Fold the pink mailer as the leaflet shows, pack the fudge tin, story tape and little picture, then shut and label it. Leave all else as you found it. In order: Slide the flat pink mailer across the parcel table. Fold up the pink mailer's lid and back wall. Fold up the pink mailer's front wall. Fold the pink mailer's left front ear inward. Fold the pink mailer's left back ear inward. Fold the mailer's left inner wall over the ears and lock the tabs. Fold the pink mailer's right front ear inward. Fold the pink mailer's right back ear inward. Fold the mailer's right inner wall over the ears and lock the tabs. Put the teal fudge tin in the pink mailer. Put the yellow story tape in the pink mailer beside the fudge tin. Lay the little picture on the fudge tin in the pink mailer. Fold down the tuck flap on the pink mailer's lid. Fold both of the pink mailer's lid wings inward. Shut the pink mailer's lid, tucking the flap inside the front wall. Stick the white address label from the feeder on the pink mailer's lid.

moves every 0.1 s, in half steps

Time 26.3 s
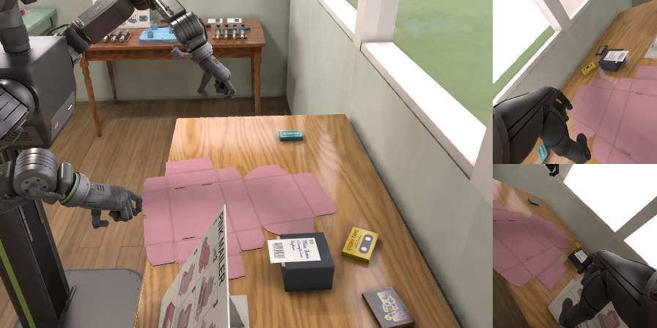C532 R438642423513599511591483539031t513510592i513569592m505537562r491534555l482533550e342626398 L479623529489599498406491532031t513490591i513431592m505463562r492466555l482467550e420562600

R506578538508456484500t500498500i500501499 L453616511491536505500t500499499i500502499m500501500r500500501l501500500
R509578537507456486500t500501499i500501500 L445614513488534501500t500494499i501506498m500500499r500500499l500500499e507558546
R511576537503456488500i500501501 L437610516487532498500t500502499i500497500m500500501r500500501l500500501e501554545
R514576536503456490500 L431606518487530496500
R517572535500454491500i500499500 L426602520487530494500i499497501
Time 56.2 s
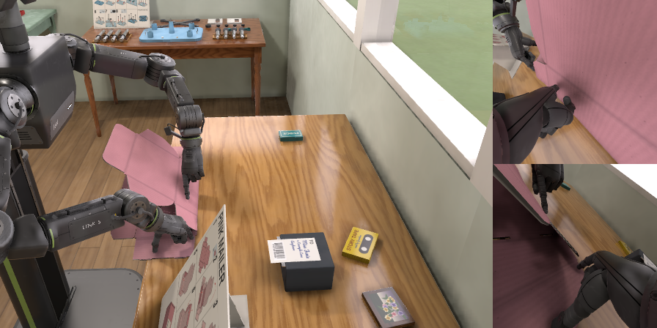C532 R454693463497600506587500549062t512488602i512589604m505537562r491534555l482533550e381633399 L460687528517593532511466593000t522430573i509374571m505466554r492468549l480469546e427625601

hold
Rt506505501i499487503
hold
hold
hold
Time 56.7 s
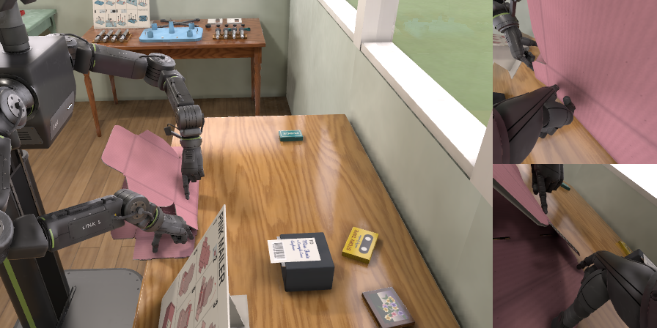C532 R454693463497600506587500548062t512488602i512588604m505537562r491534555l482533550e381633399 L460688528517593532512466593000t522430573i509374571m505466554r492468549l480469546e427625601

Rt506505501
hold
hold
hold
hold
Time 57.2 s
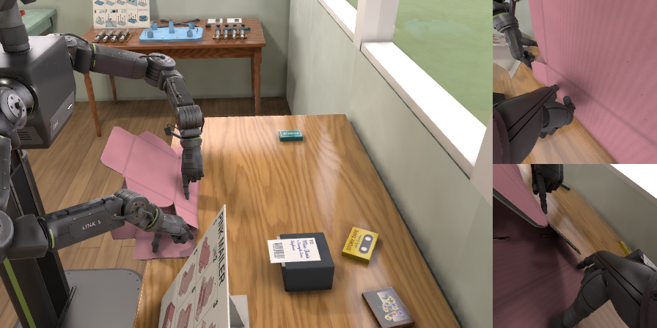C532 R454693463497600506587500548062t513488602i513588604m505537562r491534555l482533550e381633399 L460688528517593532512466593000t522430573i509374571m505466554r492468549l480469546e427625601

Ri499487503
hold
hold
hold
Rt506505501
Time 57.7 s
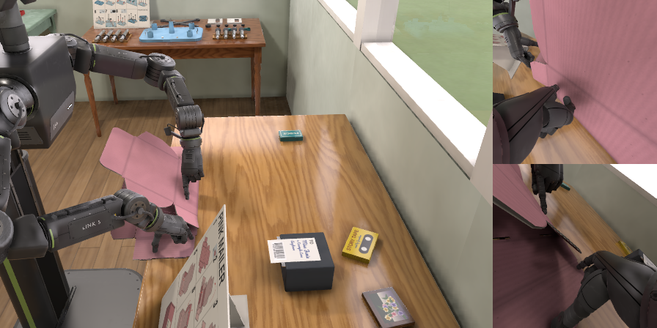C532 R454693463497600506587500548061t513488602i513588604m505537562r491534555l482533550e381633399 L460688528517593532512466593000t522430573i509374571m505466554r492468549l480469546e427625601

hold
Ri500487503
L496516500
L496518500
L496520500
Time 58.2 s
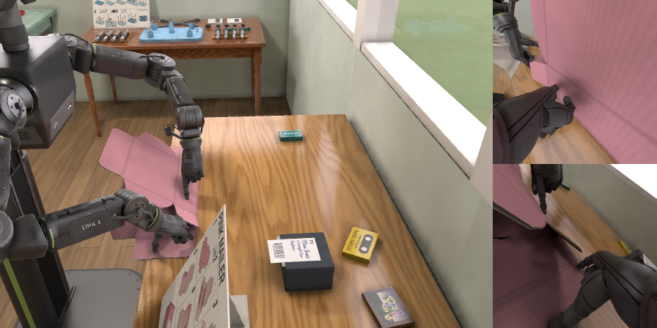C532 R454693463497600506588500548061t513488602i513588604m505537562r491534555l482533550e381633399 L460688528517593532512466593000t522430573i509374571m505466554r492468549l480469546e427625601

hold
hold
hold
hold
hold
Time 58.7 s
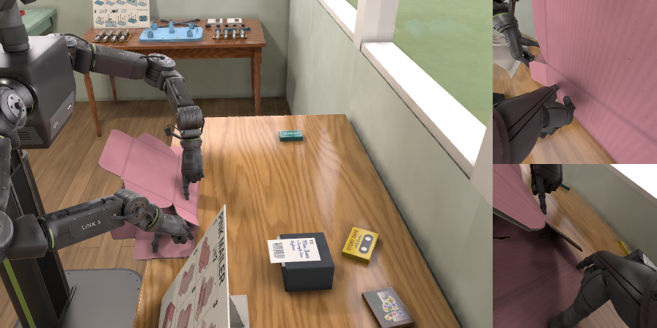C532 R454693463497600506588500548061t513488602i513588604m505537562r491534555l482533550e381633399 L460688528517593531512466593000t522430573i509373571m505466554r492468549l480469546e427626601

hold
hold
Ri499487503
hold
hold
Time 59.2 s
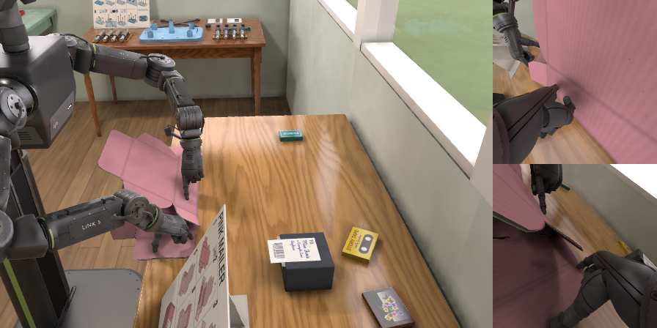C532 R454693463497600506588500548061t513488602i513588604m505537562r491534555l482533550e381633399 L460688528517593531512466593000t522430573i509373571m505466554r492468549l480469546e427626601

hold
L496516498
hold
hold
hold
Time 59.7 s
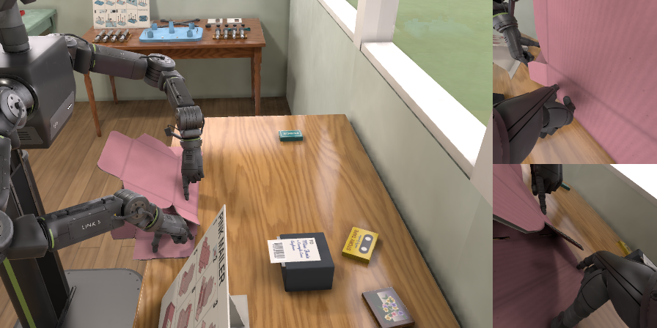C532 R454693463497600506588500548061t513488602i513588604m505537562r491534555l482533550e381633399 L460688528517593531512466593000t522430573i509373571m505466554r492468549l480469546e427626601

hold
Rt505505501
hold
hold
hold
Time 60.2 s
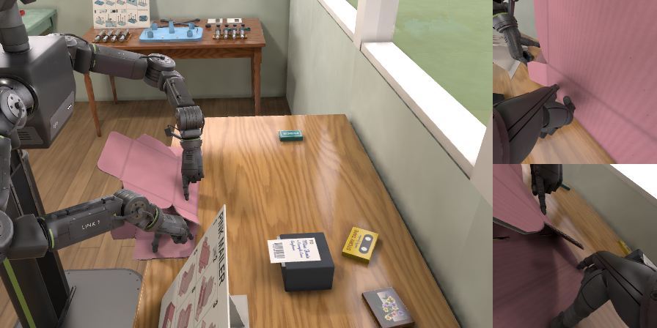C532 R454693463497600506588500548061t513488602i513588604m505537562r491534555l482533550e381633399 L460688528517593531512466593000t522430573i509373571m505466554r492468549l480469546e427626601

hold
hold
hold
hold
hold
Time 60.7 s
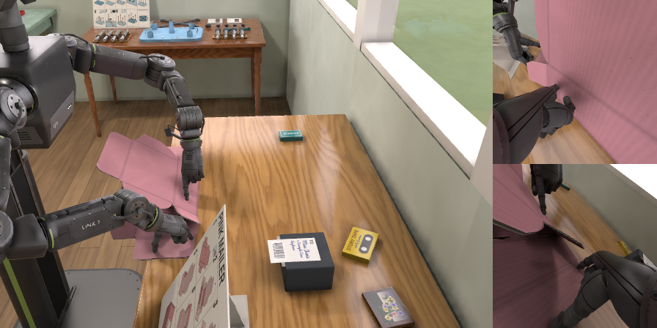C532 R454693463497600506588500548061t513488602i513588604m505537562r491534555l482533550e381633399 L460688528517593531512466593000t522430573i510373571m505466554r492468549l480469546e427626601

hold
L496518500
L496520500
hold
hold
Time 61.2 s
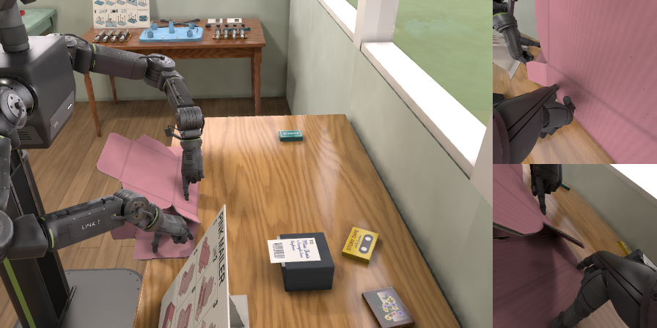C532 R454693463497600506588500548061t513488602i513588604m505537562r491534555l482533550e381633399 L460689528517594531512467593000t522430573i510373570m505466554r492468549l480469546e427626601

L495518497
hold
hold
hold
Rt504505501
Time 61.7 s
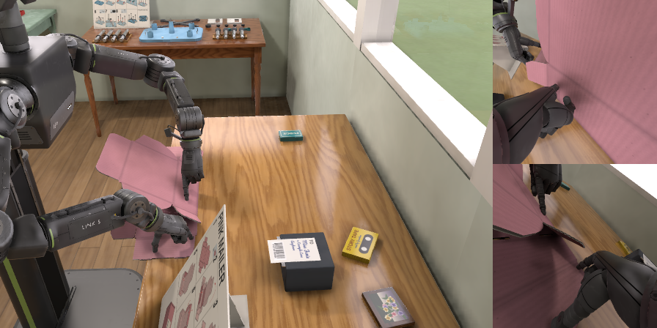C532 R454693463497600506588500548061t513489602i513587604m505537562r491534555l482533550e381633399 L460689528517594531512467594000t522430573i510373570m505466554r492468549l480469546e427626601

hold
hold
hold
hold
hold
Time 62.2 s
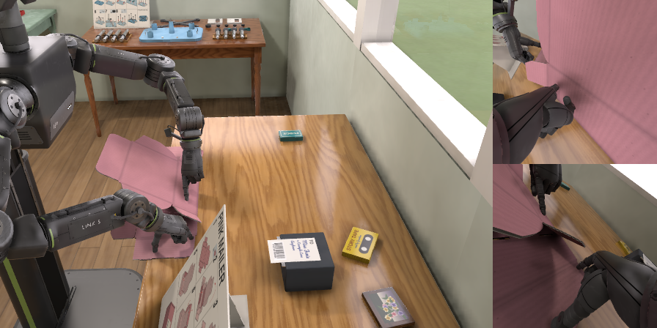C532 R454693463497600506588500548061t513489602i513587604m505537562r491534555l482533550e381633399 L460689528517594531512467594000t522430573i510373570m505466554r492468549l480469546e427626601

hold
hold
L496516498
hold
hold
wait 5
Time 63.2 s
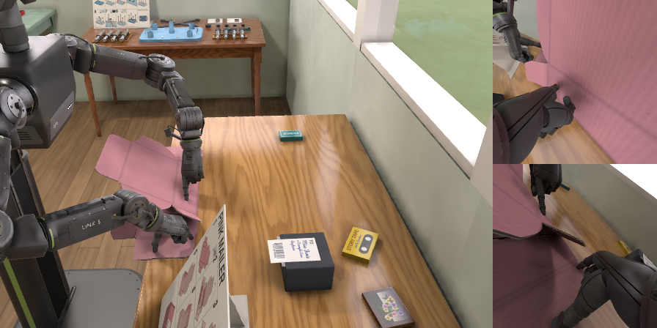C532 R454693463497600506588500548061t513489602i513588604m505537562r491534555l482533550e381633399 L460689528517594531512467593000t522430573i510373570m505466554r492468549l480469546e427626601

hold
hold
L492498498513502500500
L487480498513500500500
L483464498513498500500
Rt503505501 L484454506
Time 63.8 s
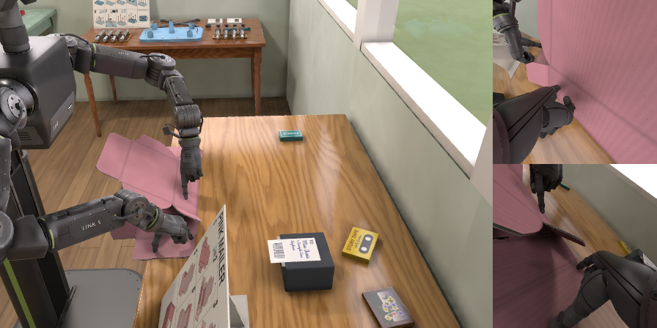C532 R454693463497600506588500548061t514488602i514587604m505537562r491534555l482533550e381633399 L459686528516593534511464593000t522430573i512376576m505466554r492468549l480469546e428625601

R496516500 L500450533501504498500
L518454564489510499500
L532470591476514499500
L537488607467514500500
L538504614461514499500
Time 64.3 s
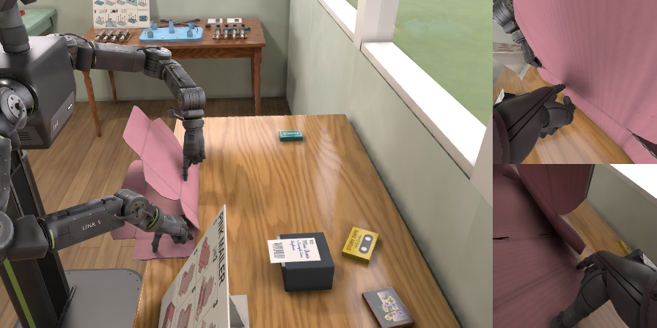C532 R454693463497600506588500548061t513489602i513587604m505537562r491534555l482533550e381633399 L461678538518595526515471595000t522430573i522379581m505466554r492468549l480469546e421622614

L541512613459514498500
L542518607457508497500
L542524598455502496500e446524543
L542530589454496494500e452530530
L540536579452492493500e459538516
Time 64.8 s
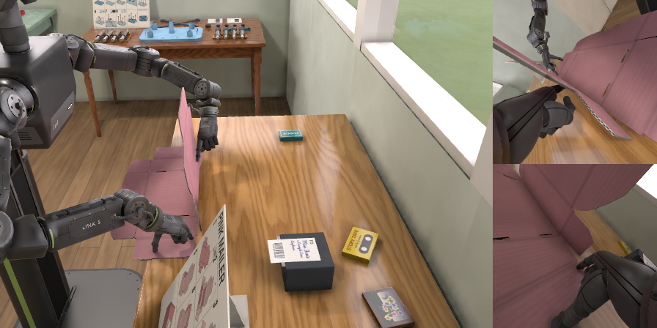C532 R454693463497600506588500548061t513489602i513587604m505537562r491534555l482533550e381632399 L470682561520598491520504598000t522430573i523379581m505466554r492468549l480469546e409626626

L534540559454488494500
Ri498488502 L526542535459484498500
L515532516471486500500
hold
L502506501
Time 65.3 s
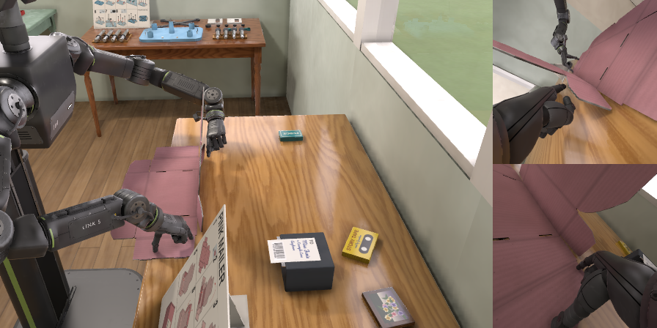C532 R454693463497600506588499548061t513489602i512587604m505537562r491534555l482533550e381632399 L476688568523592469512529595000t522430573i523379581m505466554r492468549l480469546e404634626

hold
L501500498
Ri499488503
hold
hold
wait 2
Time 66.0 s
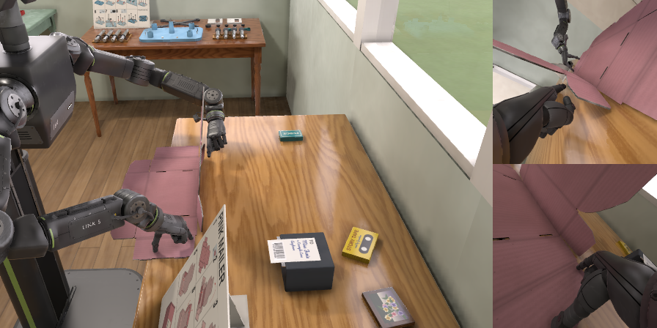C532 R454693463497600506588500548060t513489602i512587605m505537562r491534555l482533550e381632399 L476689568524592468511530595000t522430573i523379581m505466554r492468549l480469546e404635626

Ri500489502
hold
hold
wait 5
R496488500499500502500 L495490524495490506500
R491462505501496503500 L491480551487480514500
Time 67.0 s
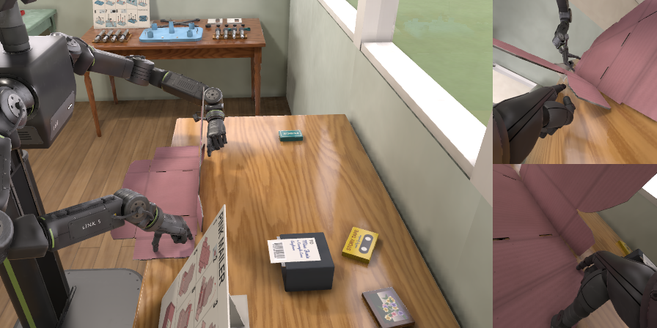C532 R454692463497600506588500548055t515492603i512583605m505537562r491534555l482533550e381632399 L476688570523592468508531595000t522430573i523379581m505466554r492468549l480469546e403634626

R485438517503484504500 L487472574482472520500
R475426533505470504500t498498501i500502500 L481468582479468521500
R468428544506460505500t497497500i500510498 L469470583481468522500
R468434549506456505500t497497500i500511498 L455474580481466522500e436472549
R469438551508454506500i501508498 L434478577482466520500e420462555
